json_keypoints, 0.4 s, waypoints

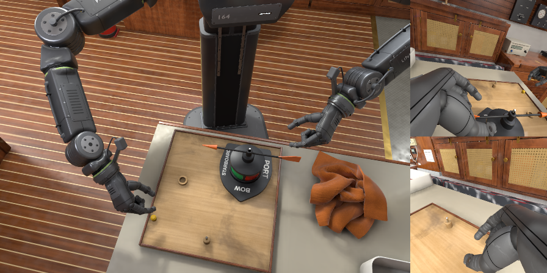R 583 -301 99, -2 69 -72, 100 2 -1, 14, tips 12 21 104, 13 58 105, 6 37 62, -8 34 56, -18 33 50. L 486 59 182, -14 -81 -57, -99 17 0, 24, tips 13 -14 104, 13 -64 105, 5 -36 62, -9 -33 55, -18 -33 50. Base. Camera 878 -192 842, -53 5 -85, 11 99 -1
{"right": {"points": [585.3, -383.8, 185.8, 566.2, -301.2, 99.2, 600.4, -300.7, 98.9], "thumb": [12.4, 20.7, 104.4], "index": [13.1, 58.2, 105.1], "middle": [5.6, 36.8, 62.3], "ring": [-8.4, 33.7, 55.6], "little": [-17.7, 33.3, 49.8]}, "left": {"points": [502.5, 156.1, 251.2, 464.3, 63.0, 182.3, 507.6, 55.6, 182.4], "thumb": [12.9, -13.7, 104.2], "index": [13.0, -64.2, 105.3], "middle": [5.3, -36.2, 61.9], "ring": [-8.6, -33.3, 55.2], "little": [-18.2, -32.7, 50.1]}, "base": [0.0, 0.0, 0.000]}

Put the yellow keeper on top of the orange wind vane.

{"right": {"points": [600.1, -423.3, 168.9, 581.9, -343.7, 79.3, 616.2, -343.5, 79.1], "thumb": [12.7, 22.3, 104.4], "middle": [5.5, 36.6, 61.9], "ring": [-8.4, 33.7, 55.7], "little": [-18.2, 33.1, 49.2]}, "left": {"points": [502.5, 156.2, 251.1, 464.1, 63.1, 182.2, 507.8, 55.6, 182.2], "thumb": [13.3, -13.0, 104.1], "middle": [5.3, -36.2, 62.0], "ring": [-8.6, -33.4, 54.6], "little": [-17.9, -32.7, 50.1]}, "base": [0.3, -0.5, 0.000]}
